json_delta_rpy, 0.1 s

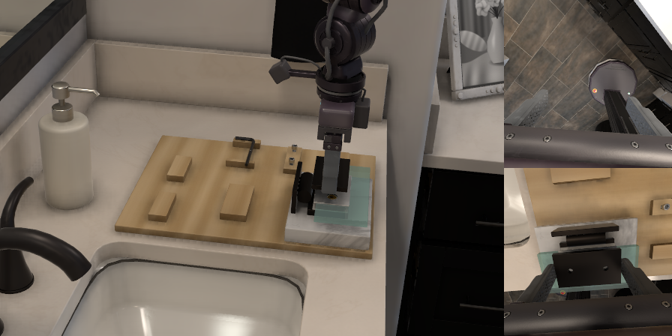R 225 -434 94, 1 0 -100, -63 -78 0, 90. L 343 296 351, 0 0 -100, 0 -100 0, 110. Base. Camera 897 430 697, -46 -74 -49, -86 51 3

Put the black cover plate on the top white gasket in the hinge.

{"right": {"position": {"x": -0.1, "y": 1.2, "z": -4.9}, "grip": 0.72}}
